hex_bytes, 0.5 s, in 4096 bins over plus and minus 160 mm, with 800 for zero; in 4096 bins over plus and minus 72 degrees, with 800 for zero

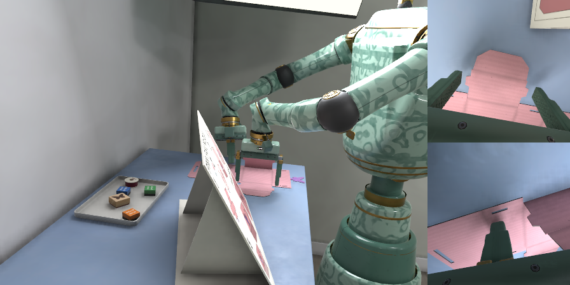R 86 439 1256, 7 92 -39, 98 -14 -15, 0. L 157 429 1060, 0 100 0, -99 0 15, 110. Base. Camera 467, 1 29 96, 100 -5 0

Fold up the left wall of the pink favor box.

8317D5898800800800FF882380590D7FF7F2800000800800800
